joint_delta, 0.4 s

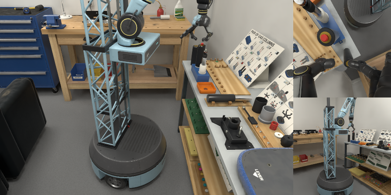R joints -10 28 45 123 -32 40 -87, 422 386 975, 2 0 -100, -96 28 -2, 34, tips 0 -31 157, 30 124 157, 0 26 160, -30 125 157. Torso joints 509. Base. Camera 493 -1124 1450, -24 80 -55, 96 29 1

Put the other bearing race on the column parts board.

R652444541545553502360492t500503502i500501500m500497500r500500499 B500500500
